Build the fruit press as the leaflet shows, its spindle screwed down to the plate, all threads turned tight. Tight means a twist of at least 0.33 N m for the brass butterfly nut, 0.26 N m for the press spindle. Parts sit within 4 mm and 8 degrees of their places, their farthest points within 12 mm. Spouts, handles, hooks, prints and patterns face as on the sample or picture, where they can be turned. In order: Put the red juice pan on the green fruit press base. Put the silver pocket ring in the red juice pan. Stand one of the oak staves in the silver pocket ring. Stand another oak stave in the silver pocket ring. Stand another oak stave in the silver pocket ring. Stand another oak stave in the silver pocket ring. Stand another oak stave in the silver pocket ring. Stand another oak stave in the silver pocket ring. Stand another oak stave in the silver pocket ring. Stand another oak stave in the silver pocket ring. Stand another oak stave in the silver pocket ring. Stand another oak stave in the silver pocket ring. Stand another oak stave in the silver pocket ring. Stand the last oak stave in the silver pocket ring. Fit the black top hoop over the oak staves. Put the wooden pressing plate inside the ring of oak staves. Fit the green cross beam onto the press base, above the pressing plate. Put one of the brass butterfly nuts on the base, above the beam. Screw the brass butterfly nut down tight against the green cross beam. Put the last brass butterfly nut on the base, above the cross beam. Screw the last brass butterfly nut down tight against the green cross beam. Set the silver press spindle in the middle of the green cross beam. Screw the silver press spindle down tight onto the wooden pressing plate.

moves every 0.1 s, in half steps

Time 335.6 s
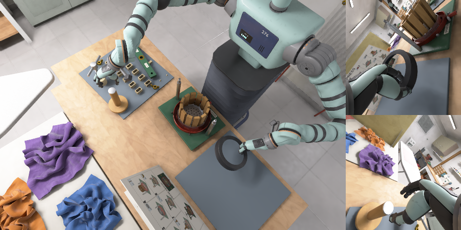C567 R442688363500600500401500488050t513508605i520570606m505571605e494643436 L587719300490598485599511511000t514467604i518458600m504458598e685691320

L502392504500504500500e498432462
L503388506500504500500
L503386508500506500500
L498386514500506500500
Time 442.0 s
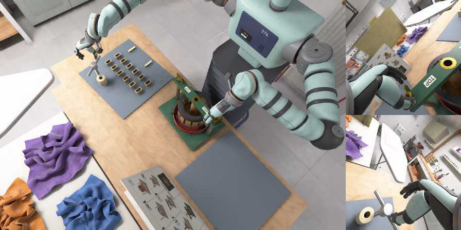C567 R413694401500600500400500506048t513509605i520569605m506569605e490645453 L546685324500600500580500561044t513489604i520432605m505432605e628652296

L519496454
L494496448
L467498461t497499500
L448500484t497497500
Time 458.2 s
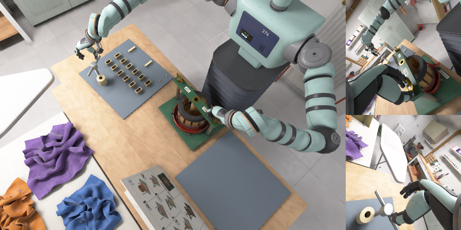C567 R414693400500600500400500506048t513509605i520569605m506569605e490645453 L549687323500600500568500427021t517477604i519442605m505444605e632665297

L500498504500530500500t494504500
L502498504500524500500t492503500i502498501
L502498504500522500500t490503500
L502498502500518500500t489502500
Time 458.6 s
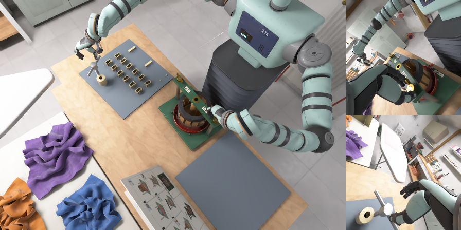C567 R413694401500600500400500506048t513509605i520569605m506569605e490645453 L549687323500600500555500416024t519480605i518443605m505442605e628665297

L502498502500512500500t487502500i503497500
L504500502500510500500t486502500
L504500502500510500500t485502499
L502498502500510500500t484501499i504496500
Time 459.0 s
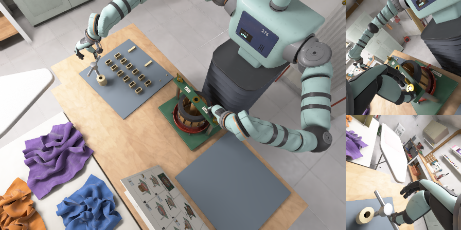C567 R413694401500600500400500506048t513509605i520569605m506569605e490645453 L549687323500600500547500412025t519480605i518443605m505442605e627665297

L502498502500510500500t483501499
L502498502500510500500t482501499
L502498502500510500500t481501498i504497501
L502498502500510500500t480501498i505497501
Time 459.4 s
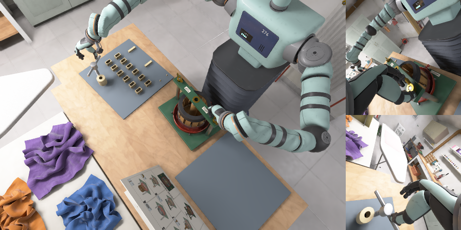C567 R414694401500600500400500506048t513509605i520569605m506569605e490645453 L549687323500600500543500410024t518479605i519442605m505442605e626665298

L502498502500510500500t479501497
L502498502500510500500t478501497
L502498502500500500500t477501497
Lt477501497
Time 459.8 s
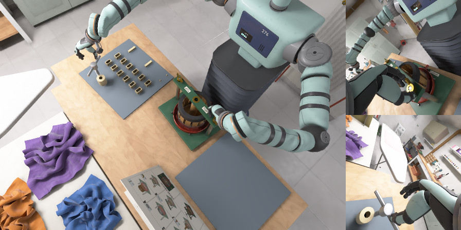C567 R413694401500600500400500506048t513509605i520569605m506569605e490645453 L549687323500600500540500408025t517480605i520442605m505442605e625664298

Lt476500496
Lt476500496i504496501
Lt476500496
L502496500500504500500t475502496i504494501m500498500
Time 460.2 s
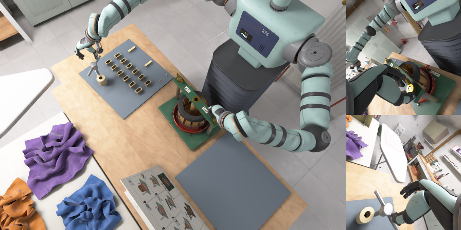C567 R414693401500600500400500506048t513509605i520569605m506569605e490645453 L549687323500600500543500410025t516480604i520442605m505442605e626665298

R504502502 L502496500500494500500t474508495i505488500m500492500
R504508502 L502496500500480500500t474512495i505484499m500490500
R504514502 L502496498500470500500t475513495i505484499
R504520500 L498496496500466500500t480510494i500494499
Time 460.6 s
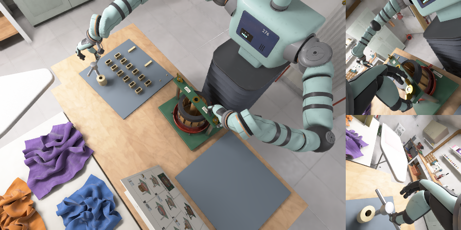C567 R414695401500600500400500506048t513509605i520569605m506569605e490646453 L550687323500600500556500417046t496490602i524428605m505433606e629664297

R502524500 L498496498500462500500t505503501i496503500
R502526504 L502494502500458500500t519498504i496506500
R504514504 L506476501498470500500t519496505
R504500504 L506456501500488500500t513496502i499503500
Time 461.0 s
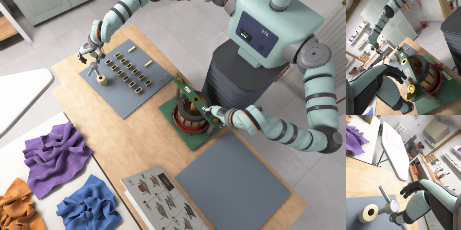C567 R414701401500600500400500506048t513509605i520569605m506569605e489648454 L549685323500600500576500435047t506491604i521431605m505432606e634662296

L513442494500490500500
R502498502 L524434483500480500500t503499500
L543434469500468502500
L563438452500456502500
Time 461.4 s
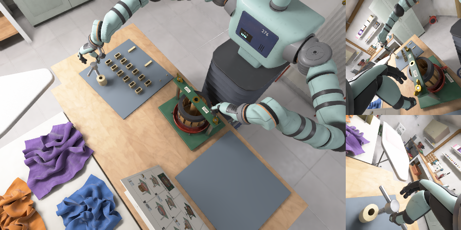C567 R414701401500600500400500506048t513509605i520569605m506569605e489648454 L554672319500600500585500448044t512489604i520433605m505432606e641653295

L572444445500452500500
L574450445500452498500
L565466452500458500500
L552482460500466500500
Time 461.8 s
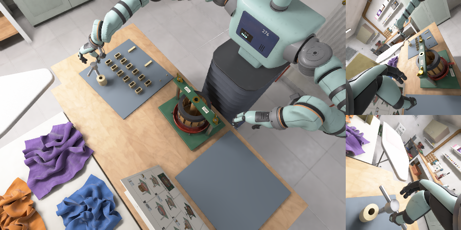C567 R414701401500600500400500506048t513509605i520569605m506569605e489648454 L570662307499600500598501481044t512489604i520433605m505432606e661642300

L531506474500478498500
L513526490500490498500
L504524500
hold
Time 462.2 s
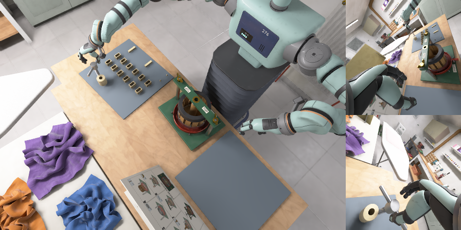C567 R414701401500600500400500506048t513509605i520569605m506569605e489648454 L574666303500600500600500492044t512489604i520433605m505432606e667640302

hold
hold
hold
hold
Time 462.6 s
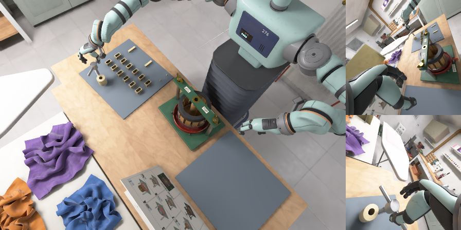C567 R414701401500600500400500506048t513509605i520569605m506569605e489648454 L574666303500600500600500491044t512489604i520433605m505432606e667640302

R504498500
hold
hold
hold
R502510502498502500500t500506500i500495500m500496500
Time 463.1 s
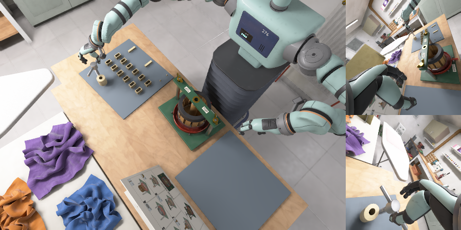C567 R414701400500600500400500506048t513509605i520569605m506569605e489648454 L574666303500600500600500491044t512489604i520433605m505432606e667640302

R502526502
R502532504i500495500m500495500
R502526502t500505500i500495500m500495500
R502514502t500504500i500495500m500495500
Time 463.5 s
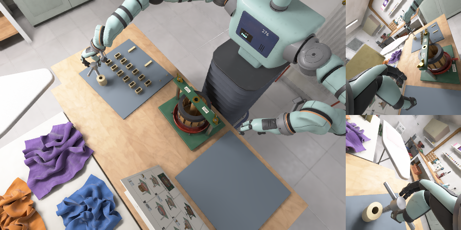C567 R414708400500600500400500507036t513515605i520564605m506564605e489651453 L574666303500600500600500491044t512489604i520433605m505432606e667640302

Rt500504500i500495500m500496500
Rt500505500i500495500m500496500
R502496502t500505500i500495500m500496500
Rt500505500i500495500m500496501
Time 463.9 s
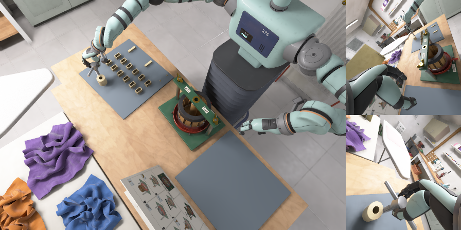C567 R414708400500600500400500507026t513519605i520558605m506559605e489652453 L574666303500600500600500491044t512489604i520433605m505432606e667640302

Rt500500499i500499500m500496501
Rt500506498i499497499m500498499
Rt501517495i498492498m499494497
Rt503526491i498488496m499490495
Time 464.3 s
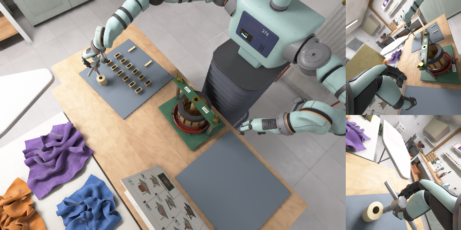C567 R414708400500600500400500506023t513521604i520556605m505557605e489652453 L574666303500600500600500491044t512489604i520433605m505432606e667640302

Rt502521494i499490497m499492497
hold
Ri498490497m500491497
Rt502521494i498489497
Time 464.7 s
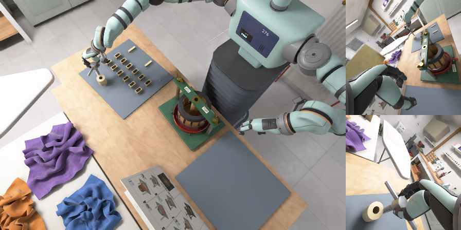C567 R414708400500600500400500506022t513522604i520556605m505557605e489652453 L574666303500600500600500491044t512489604i520433605m505432606e667640302

R502486502t502521493m500490496
R502474502t502522493
R502458502t502523492i498487496m500489496
R504442504t503525491i498486496m500488495
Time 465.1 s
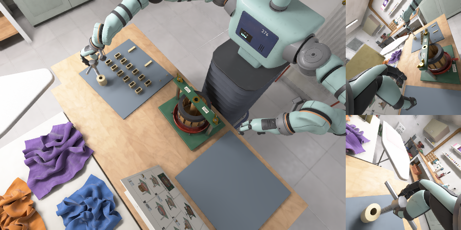C567 R414704400500600500400500506022t513522604i520556605m505557605e489650454 L573666303500600500600500491044t512489604i520433605m505432606e667640302

R506420501t503526490i498485495m500487495
R512408499500496500500
R539414485500484500500e504454520
R565426474500470500500e504456538
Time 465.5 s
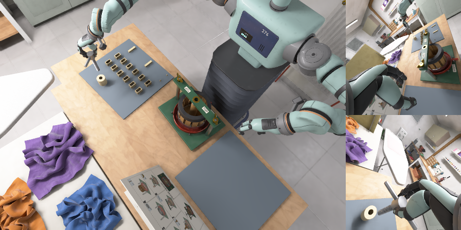C567 R420686398500600500400500498021t513522604i521556605m505557605e490641457 L573666303500600500600500491044t512489604i520433605m505432606e667640302

R585440466500462500500e505464542
R596452461500460500500
R600460458500460498500
R602464456500458498500
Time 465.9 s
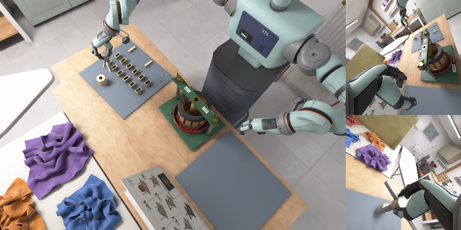C567 R440676389499600500405499468021t513522604i521556605m505557605e491634466 L574666303500600500600500491044t512489604i520433605m505432606e667640302

R601466454500458498500
R602466456500458498500
R604466456500458498500
R604468456500458498500
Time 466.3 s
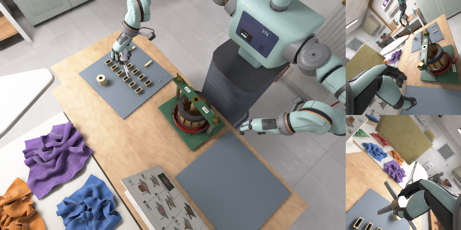C567 R462670379500600500420500440021t513522604i521556605m505557605e492631468 L574666303500600500600500491044t512489604i520433605m505432606e667640302

R602466456500458498500
R602466456500458500500e503484477
R602466456500458500500e503486473
R603466454498458498500e502490468
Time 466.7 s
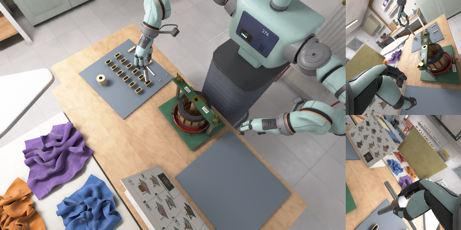C567 R484663369499600500443499418021t513522604i521556605m505557605e493628464 L574666303500600500600500491044t512489604i520433605m505432606e667640302

R603468454498458498500e503490459
R602468456500458498500e505492453
R602468456500458498500e508488449
R604468456500456498500
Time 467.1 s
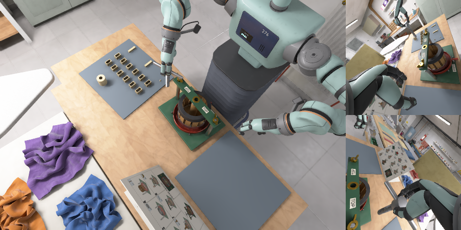C567 R506658359499600500471500404021t513522604i521556605m505557605e494625455 L574666303500600500600500491044t512489604i520433605m505432606e667640302

R604470456500456498500
R602474458500458498500
R596486461498462498500
R583500466498466500500
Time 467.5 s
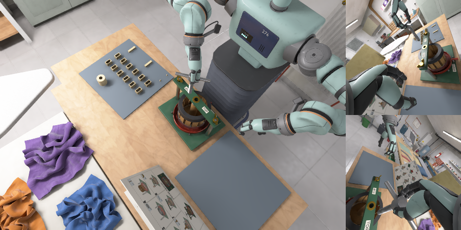C567 R527654349500600500502500400021t513522604i521556605m505557605e497624441 L574666303500600500600500491044t512489604i520433605m505432606e667640302

R554518480500476500500
R527530491500488498500
R508520499
R500504504
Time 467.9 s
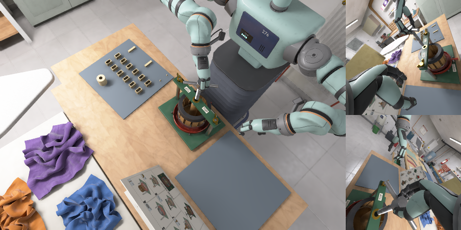C567 R532660347500600500510500400021t513522604i521556605m505557605e498628436 L574666303500600500600500491044t512489604i520433605m505432606e667640302

R501496506
hold
hold
hold
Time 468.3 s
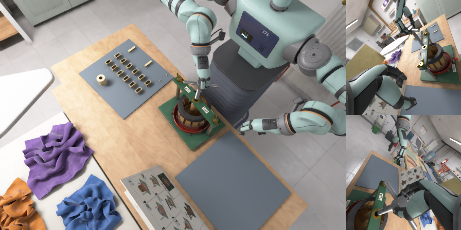C567 R533660347500600500510500400021t513522604i521556605m505557605e498628436 L574666303500600500600500491044t512489604i520433605m505432606e667640302

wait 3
R500494504
R498494504
hold
hold
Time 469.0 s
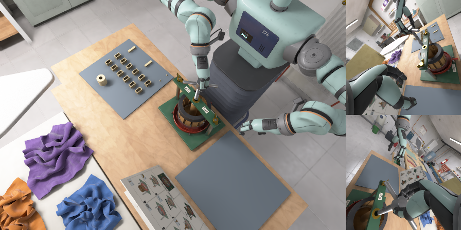C567 R532660347500600500510500400021t513522604i521556605m505557605e497628436 L574666303500600500600500491044t512489604i520433605m505432606e667640302

hold
R503498508
R503502510
R503508508
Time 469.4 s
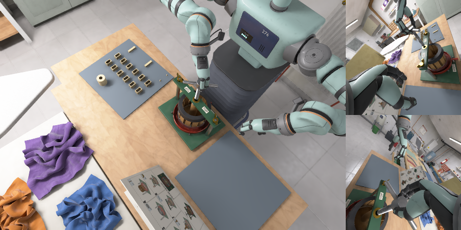C567 R532661348500600500510500400021t513522604i521556605m505557605e497628437 L574666303500600500600500491044t512489604i520433605m505432606e667640302

R502512504
R500512504
R500508504
R500502504
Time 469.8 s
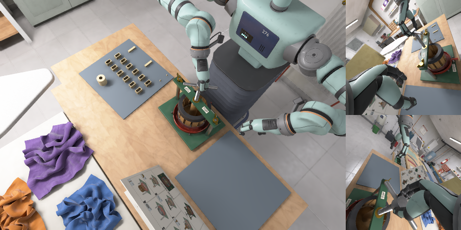C567 R533664348500600500510500400021t513523604i521556605m505557605e497630437 L574666303500600500600500491044t512489604i520433605m505432606e667640302

hold
Rm499487494
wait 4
R498500504t501513497i498492498m500493498
R498498504t499500500i500499500m500499500
Rt500499500i500501500m500501500
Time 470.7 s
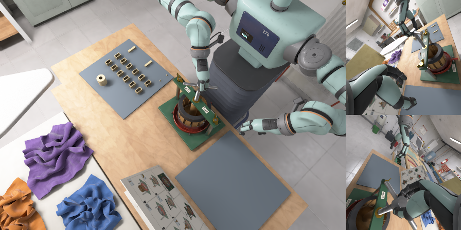C567 R533664348500600500510500400023t513521605i521557606m505558605e497630437 L574666303500600500600500491044t512489604i520433605m505432606e667640302

R498496504t500499500i500502500m500501500
R498494504494500501500t500499500i500502500m500502500
R498494504486500500500t500498500i500502500m500502500
R500492504482500498500t500491500i499509500m500508500
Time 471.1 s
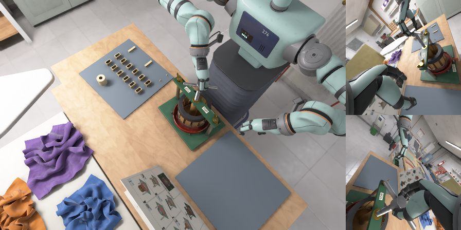C567 R532663348501600493510493401028t513519605i521560606m505560605e496631438 L574666303500600500600500491044t512489604i520433605m505432606e667640302

R500492504482500498500t500486500i499513500m500513500
R500492504484500498500t500483500i499516500m500517500
R500494504484500498500
R500494502482500500500m500506500
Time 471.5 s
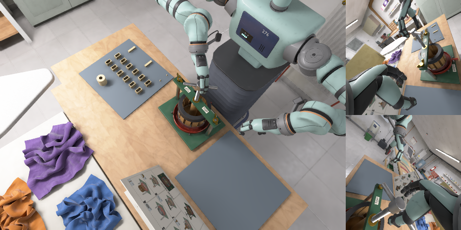C567 R532662347502598480510480402061t513503605i520576606m505577605e494634442 L574666303500600500600500491044t512489604i520433605m505432606e667640302

R498492502484500500500
R498494504490500499500
hold
hold
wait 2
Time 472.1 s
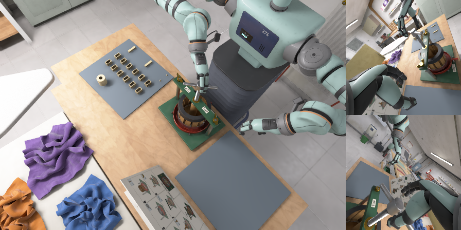C567 R532662347502597474509474404063t513501605i520577606m505577605e492637444 L574666303500600500600500491044t512489604i520433605m505432606e667640302

R540498493 L489492509508490501500t500505500i500495500m500495499
R570500478502498500500 L474492517516480500500
R556500445 L462506522524472501500m500496500
R523498419 L453522528530466503500
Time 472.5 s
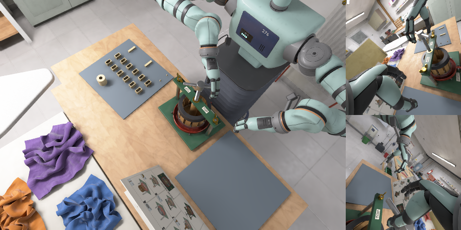C567 R542662340502597475510475404064t513501605i520577606m505577605e496635434 L569666306499599511600500505053t512493604i520428605m505428605e663642300

R473500423 L445534530533462504500
R431500445t500503500 L442542535535458508500
R409498494 L444548541536456512500
R412498540 L451554544534456514500
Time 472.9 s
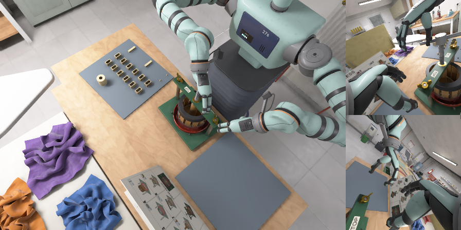C567 R533662328503597476510476404064t514500604i520577606m505577605e497639429 L557674312490594533595499532054t512494604i520428605m505427605e656648297

R447496579t498501500 L469562544530460517500
R489498596 L488568540524466517500
R540498584 L501560526516478512500
R579498555t499498500 L503546512507490505500
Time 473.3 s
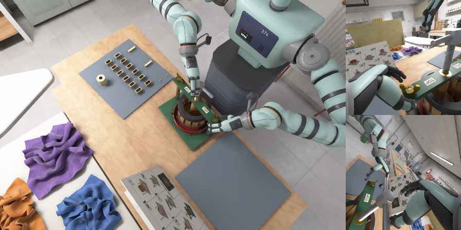C567 R527662346502597474510474404061t512503604i520577606m505577605e492639445 L551690322468583546582500557054t512494604i520428605m505427605e657657298

R593498507 L504526502502496502500
R586500460502500498500t501498500
R550500426t502499500
R508500411
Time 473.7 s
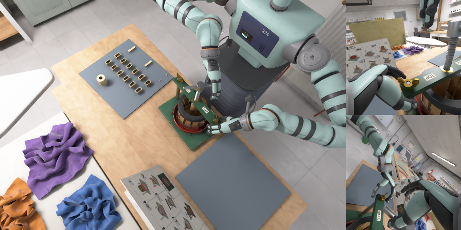C567 R542663342503597475510475404064t511500604i520577606m505577605e496636433 L551693322466582546581500559054t512494604i520428605m505427605e657659298

R459500424t502501501
R420498455
R408498505t500503501
R417498552t499503500
